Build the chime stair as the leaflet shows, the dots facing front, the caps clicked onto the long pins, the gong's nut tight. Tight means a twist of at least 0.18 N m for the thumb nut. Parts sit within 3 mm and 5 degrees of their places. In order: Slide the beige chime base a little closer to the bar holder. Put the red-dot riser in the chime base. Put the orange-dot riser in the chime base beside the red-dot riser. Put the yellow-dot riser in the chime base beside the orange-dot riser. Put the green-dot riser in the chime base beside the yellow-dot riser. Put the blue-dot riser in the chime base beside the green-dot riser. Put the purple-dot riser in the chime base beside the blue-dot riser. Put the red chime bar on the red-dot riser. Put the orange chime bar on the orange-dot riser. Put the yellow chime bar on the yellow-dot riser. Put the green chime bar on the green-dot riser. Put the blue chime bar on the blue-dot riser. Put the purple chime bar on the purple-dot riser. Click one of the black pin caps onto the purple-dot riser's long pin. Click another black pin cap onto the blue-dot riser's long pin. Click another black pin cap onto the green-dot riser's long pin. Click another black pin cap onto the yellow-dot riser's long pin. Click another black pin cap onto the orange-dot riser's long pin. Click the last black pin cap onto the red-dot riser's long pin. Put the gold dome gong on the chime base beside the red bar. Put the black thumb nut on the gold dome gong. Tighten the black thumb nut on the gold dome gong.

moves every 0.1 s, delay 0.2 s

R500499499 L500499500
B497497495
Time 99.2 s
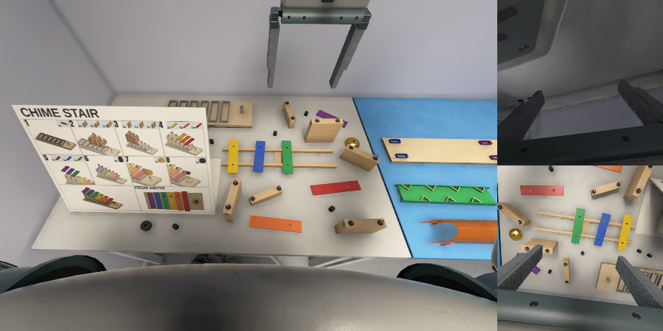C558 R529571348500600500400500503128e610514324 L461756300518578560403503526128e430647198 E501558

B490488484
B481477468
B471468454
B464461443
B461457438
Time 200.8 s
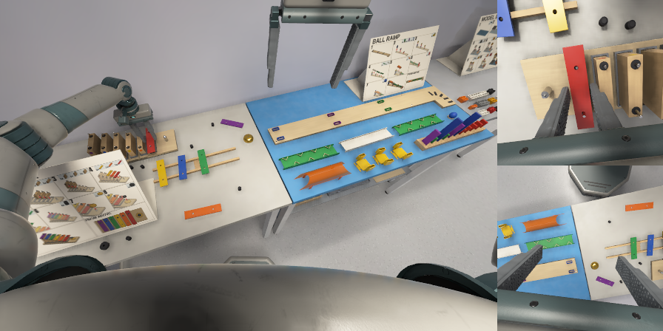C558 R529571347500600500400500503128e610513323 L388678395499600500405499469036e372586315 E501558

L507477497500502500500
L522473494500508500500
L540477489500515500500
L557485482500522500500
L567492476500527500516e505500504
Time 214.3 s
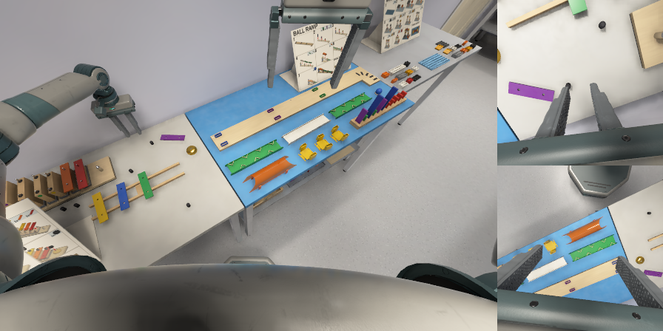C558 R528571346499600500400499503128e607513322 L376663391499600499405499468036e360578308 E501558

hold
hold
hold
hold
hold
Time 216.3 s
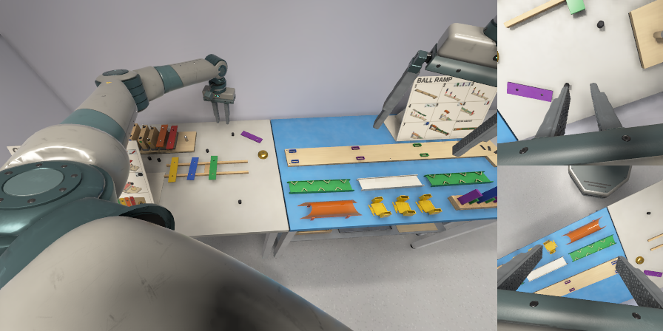C554 R591572305500600500422500562128e641514237 L496666432500600500405500531036e435579374 E538554

hold
hold
hold
hold
hold
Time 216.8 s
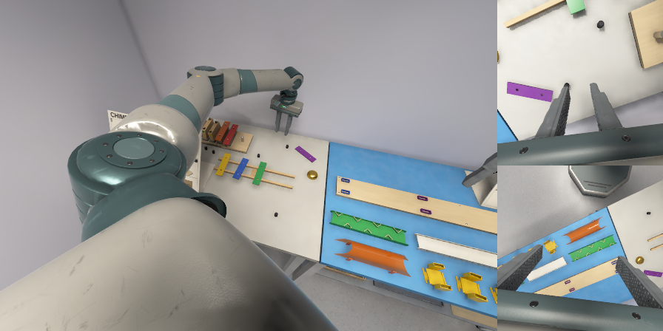C552 R604573282500600500438500578128e639515205 L541666427500600500414500552036e469580385 E551552

hold
L492487495500499500516
L482477491500498500500
L462470484500496500500
L443472476500494500500
L428478469500492500500
L420483466500491500500
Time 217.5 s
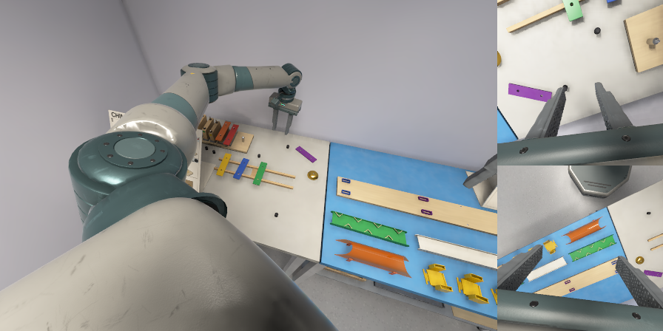C552 R604573282500600500438500578128e638515205 L534660424500600500413500549052e455576385 E551552

L417488464499491500500
L416490464499491500500
L416492463499491500500
L417494463499491500500
L421497465499491500500
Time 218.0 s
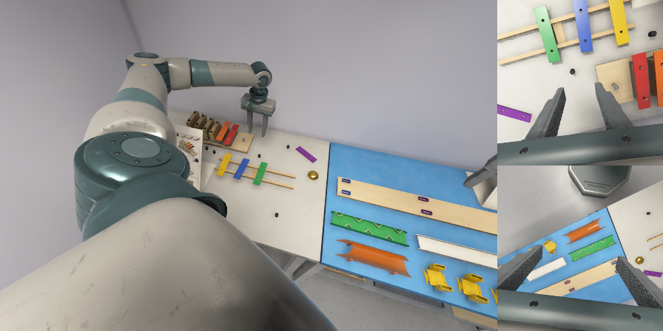C552 R605573282500600500438500578128e639515205 L503654412500600501408500539052e422566379 E551552

L428502468499492500500
L444513475499494500500
L462526483499496500500
L480544490
L491558495
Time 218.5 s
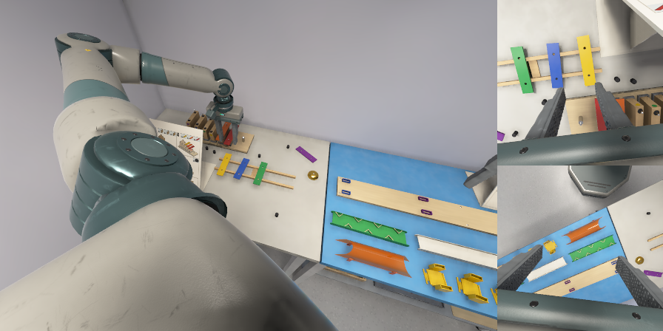C552 R605573283500600500438500578128e639515205 L475656401501600501404500529052e403553369 E551552

L497560498
L498552498
L498536498
L499522498
L500511498
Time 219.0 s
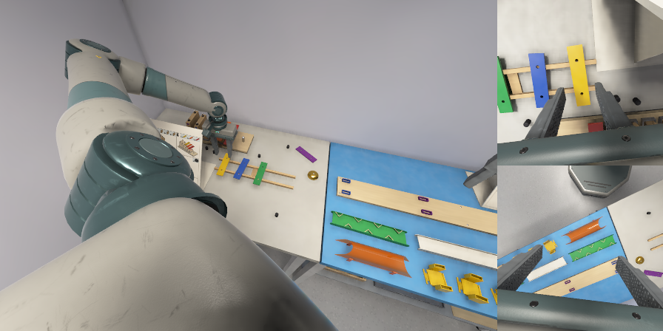C552 R605573283500600500438500578128e639515205 L471677399500600499404500527052e407561371 E551552

hold
hold
hold
hold
hold
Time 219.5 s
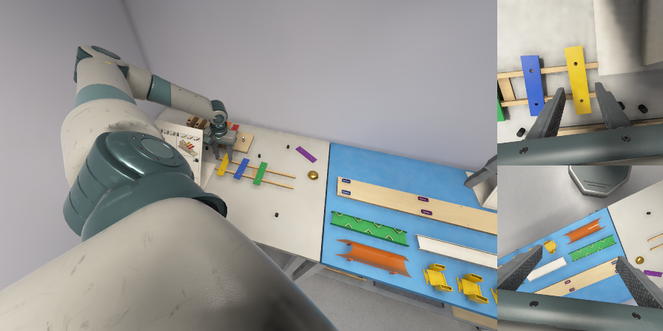C552 R605573282500600500438500578128e639515205 L471682399500600500404500527052e408563372 E551552

hold
L500504499
L501511498
L501517498e510509505
L501519498
L501515500
L500510499
hold
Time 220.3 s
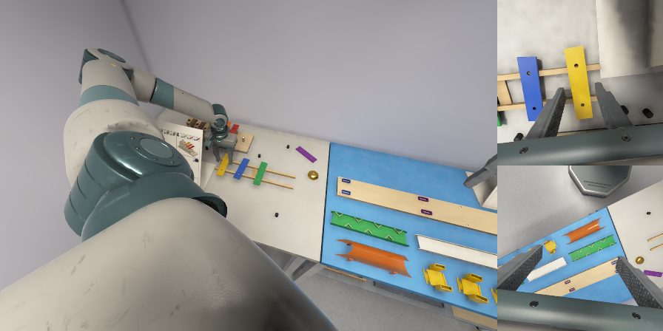C552 R605573283500600500438500578128e639515205 L471687399500600500404500527052e411565373 E551552

hold
hold
L500499499500499501478
hold
L500499499
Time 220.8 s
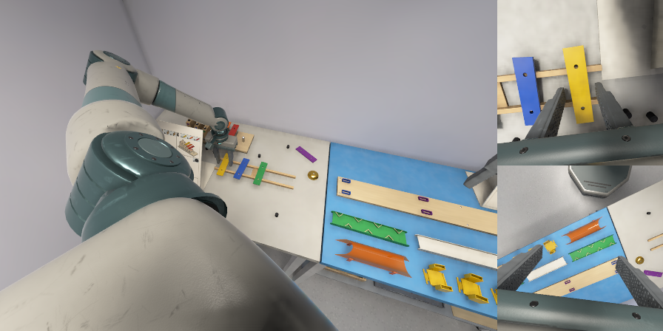C552 R605573282500600500438500578128e639515205 L471689399500600500404500527052e411566373 E551552

L499499499500500500500
hold
hold
hold
L500499499
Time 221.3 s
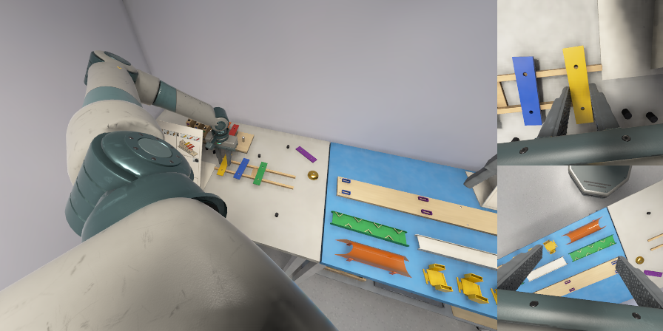C552 R605573283500600500438500578128e639515205 L471689399500600500404500527032e412566373 E551552

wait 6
L499487499
L499472499
L499450500
L500434499
L500427498
L501428499
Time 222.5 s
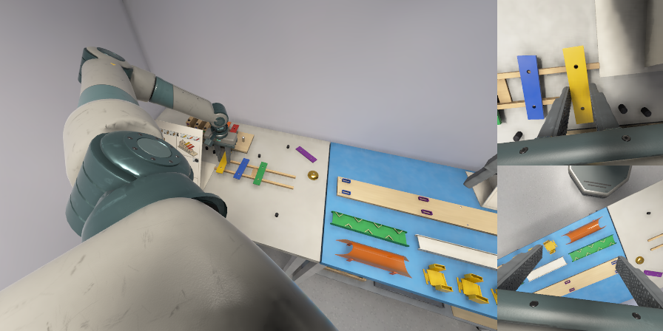C552 R605573282500600500438500578128e639515205 L471680399500600500404500527032e407560371 E551552

L503440504
L506455513500501500500
L513473531
L518487548500501500500
L516500565500501500500
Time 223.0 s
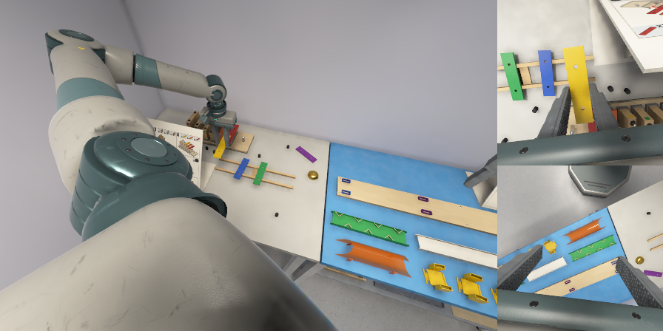C552 R605573283500600500438500578128e639515205 L472656402500600500404500527032e403553369 E551552

L508508572500502500500
L492515574
L477518572501502500500
L463520563e524516510
L455521553e519513507
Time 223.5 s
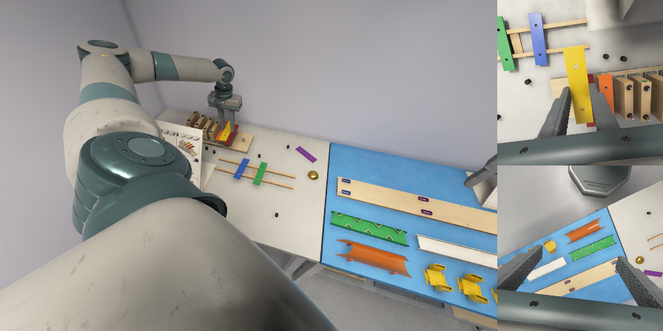C552 R605573282500600500438500578128e639515205 L476657428500600499404500529032e415563376 E551552

L457520539502501500500
L464518528
L475515516
L485510508
L493506503
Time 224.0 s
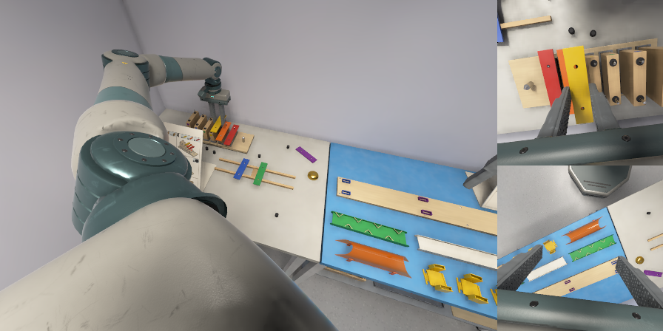C552 R605573282500600500438500578128e639515204 L461666446501600499405501531032e421567378 E551552

hold
hold
hold
hold
L500499498
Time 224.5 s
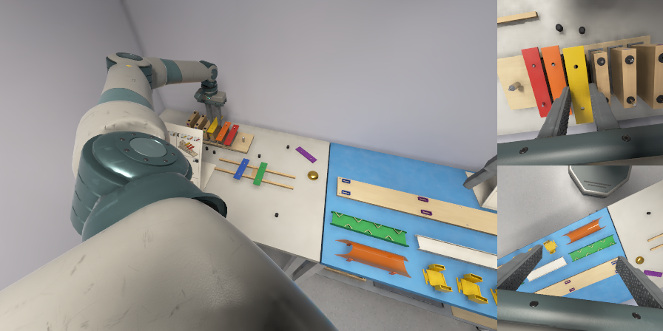C552 R605573282500600500438500578128e639515205 L458669448500600500405500531032e421568378 E551552

L500500497
L500502497
L500504498
L500505498
L500506498
L500507498
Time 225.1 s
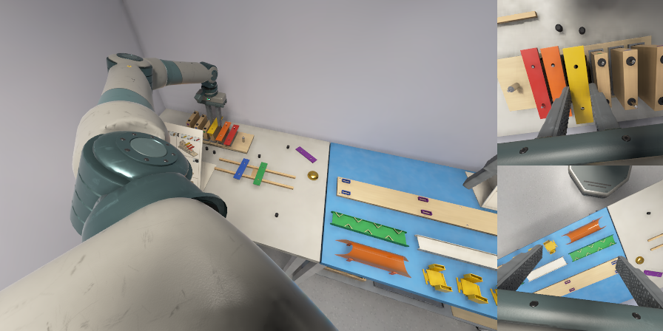C552 R605573282500600500438500578128e639515205 L459670448500600500405500531032e421569378 E551552

L499508498
L500498499
L499496499
hold
hold
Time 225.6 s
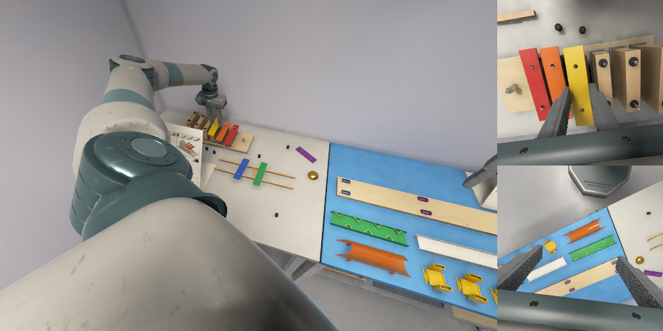C552 R605573282500600500438500578128e639515205 L459671448500600500405500531032e422570378 E551552

hold
hold
L500493498
L500490498
L500490498
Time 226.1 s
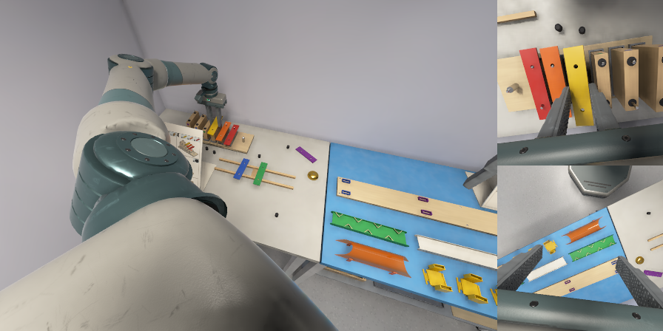C552 R605573282500600500438500578128e639515205 L458670448500600500405500531032e421569378 E551552

L500493498500501500500
hold
hold
L500498499
hold
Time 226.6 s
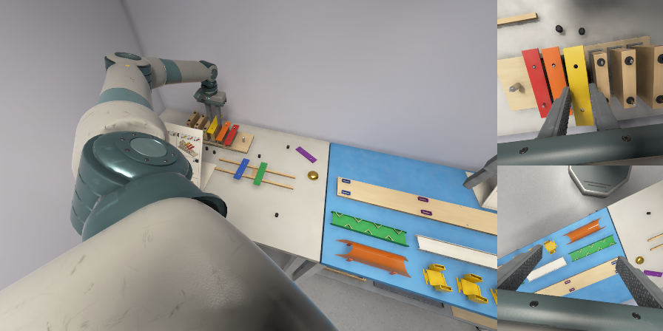C552 R605573282500600500438500578128e639515205 L458668448500600500405500532032e420568378 E551552

hold
L500500498
L500501498500499500500
L500503498
L500505499
L500506499
L500506499
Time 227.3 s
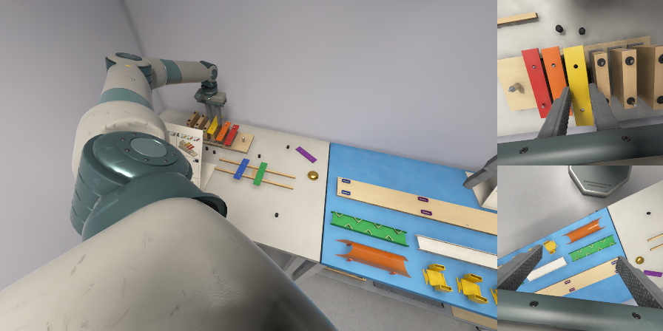C552 R605573282500600500438500578128e639515205 L458669447500600500405500531032e421569378 E551552

L500506498
L499506498
L499506498
L500505499
L500503499
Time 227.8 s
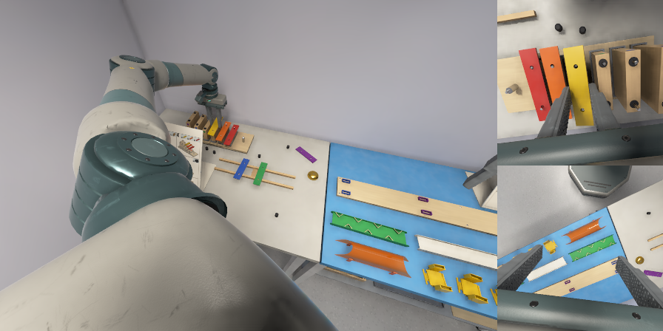C552 R605573282500600500438500578128e639515205 L458672447500600500405500531032e422570378 E551552

hold
L500500498
hold
hold
hold
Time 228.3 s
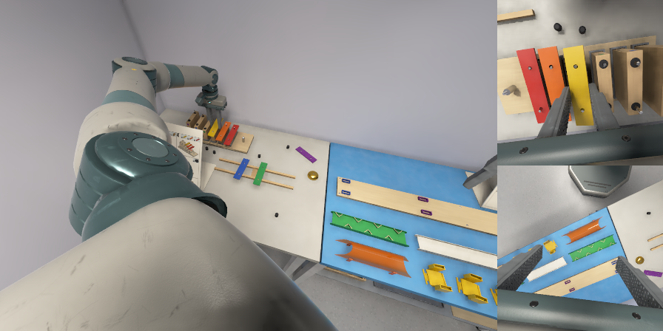C552 R605573282500600500438500578128e639515205 L458674448500600500405500531032e423571378 E551552

L500499499
L500499499501500500504
hold
L500497499
L500487498500500500500
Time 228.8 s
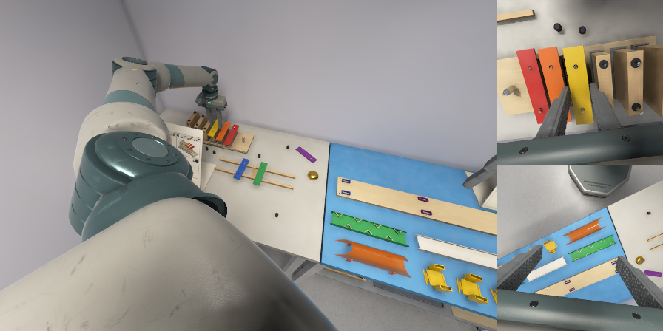C552 R605573282500600500438500578128e639515205 L459674448500600500405500531036e423571378 E551552

L502476496
L511473486
L522476473
L536487456500501500500
L547496444500501500516
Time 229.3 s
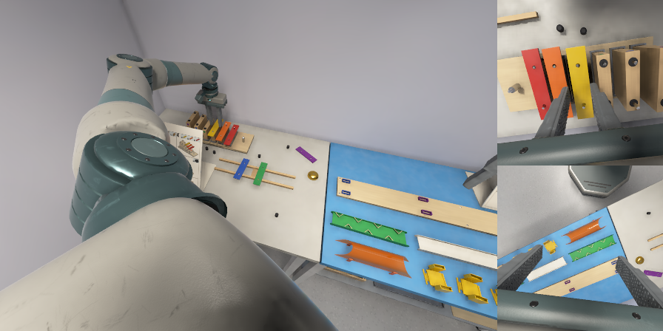C552 R605573282500600500438500578128e639515204 L460668446500600500405500531036e419567377 E551552

L554504436
L557509433499501500500
L558511432e511508504
L558513432499502500500
L558513432
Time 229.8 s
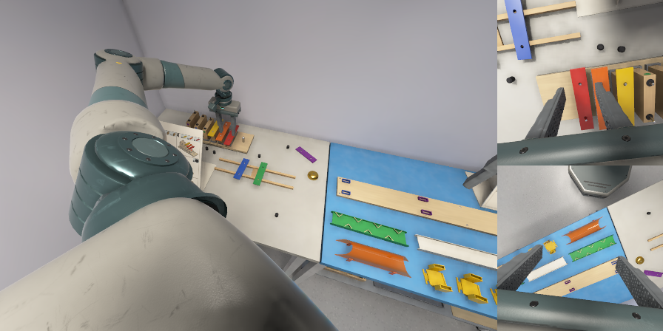C552 R605573282500600500438500578128e639515205 L479668424499600501405499532052e417567376 E551552

L557514432
L555515434
L552517437500501499500
L544518447e533525506
L534518458
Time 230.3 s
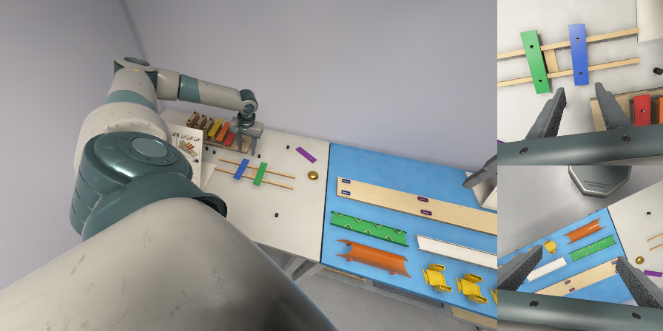C552 R605573282500600500438500578128e639515205 L502674397499600500406499533052e427575379 E551552

L522515473
L513512484499501500500
L506507492
hold
hold
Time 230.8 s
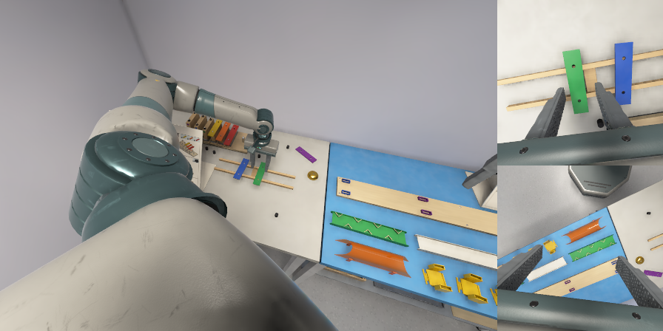C552 R605573283500600500438500578128e639515205 L513681384500600500406500534052e435581380 E551552

hold
hold
L500505499500499499500
L501511499
L500517498
L500519498
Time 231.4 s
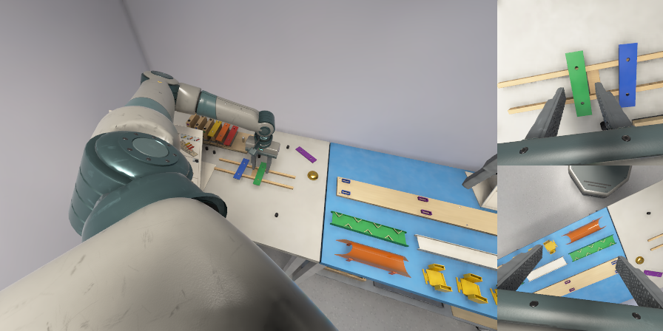C552 R605573283500600500438500578128e639515205 L513683384500600500406500534052e435582380 E551552

L500516498
L500511499
hold
hold
hold
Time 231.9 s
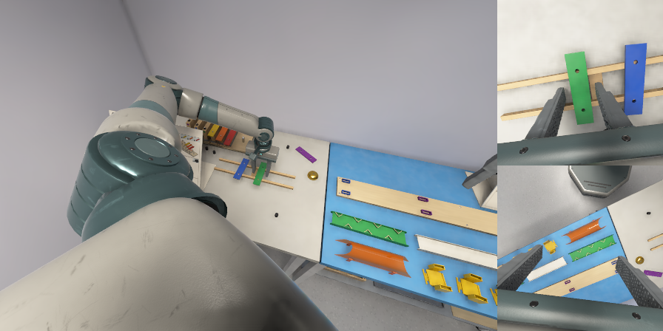C552 R605573283500600500438500578128e639515205 L513689383500600500406500534052e436585379 E551552

L500499499501500500479
hold
hold
L500499498500500500497
hold
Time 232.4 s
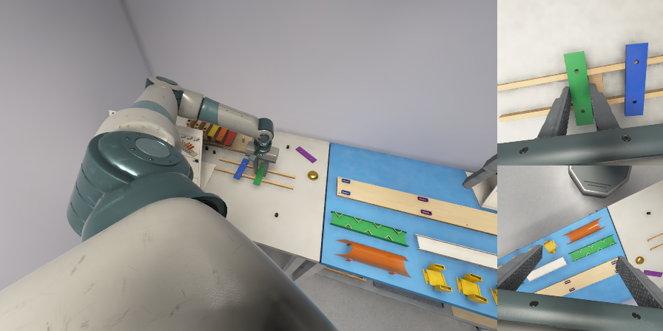C552 R605573283500600500438500578128e639515205 L513690383500600500406500534032e436585379 E551552

hold
L500499499500500500503
hold
L500499499500500500497
hold
hold
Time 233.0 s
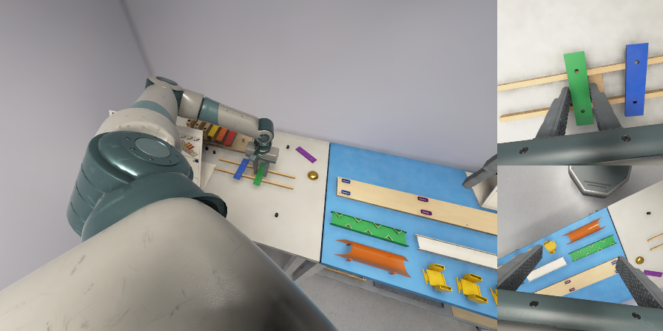C552 R605573283500600500438500578128e639515205 L513690383500600500406500534032e436585379 E551552

L500498499500500500497
hold
L500498499500500500490
L500499499500500500490
hold
L500499499500500500514
hold
L500498499500500500489
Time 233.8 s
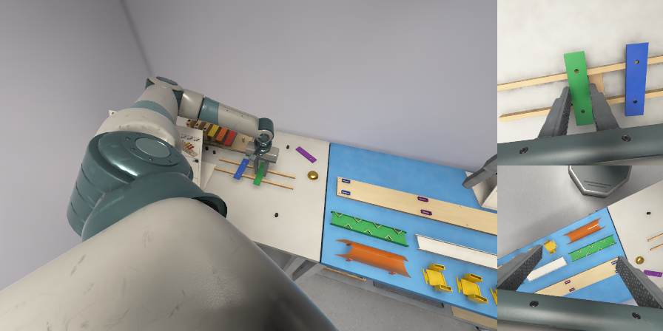C552 R605573283500600500438500578128e639515205 L514690383500600500406500534031e437585379 E551552

hold
hold
L500499499500500500503
hold
L500499498500500500496
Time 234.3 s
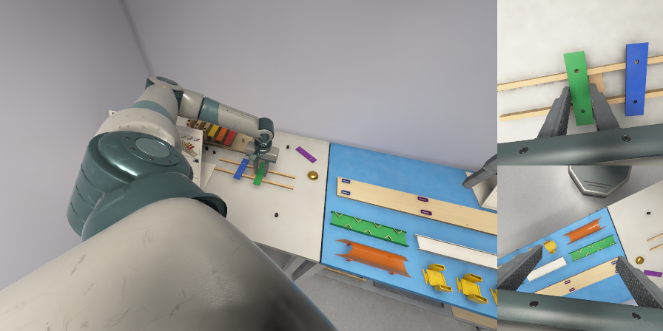C552 R605573283500600500438500578128e639515205 L514690383500600499406500534033e437585379 E551552

hold
hold
L499499499501500500497
hold
hold
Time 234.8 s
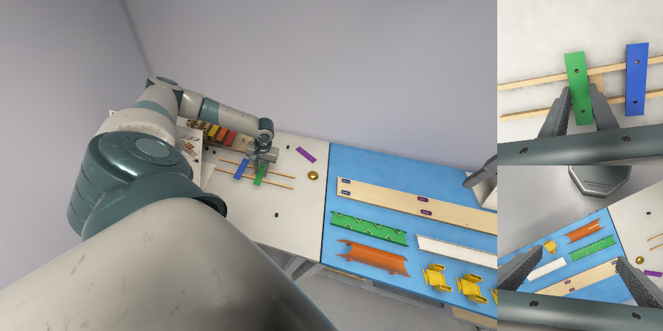C552 R605573283500600500438500578128e639515205 L514690383500600499406500534032e437585379 E551552

L499499499500500500496
L500499499500500500509
hold
hold
hold
hold
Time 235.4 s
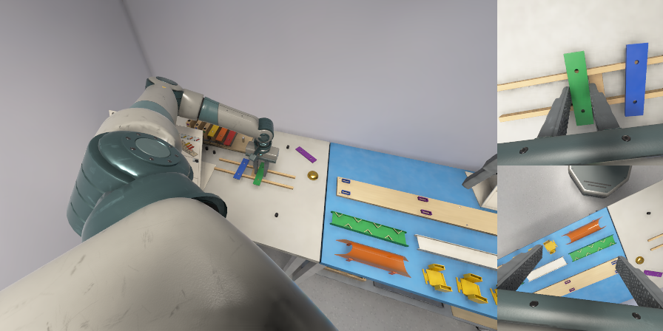C552 R605573283500600500438500578128e639515205 L514690384500600500406500534032e437585379 E551552

L500484499
L499469499
L494449504
L486438511
L473439525
L460449538
L448464550500499500500
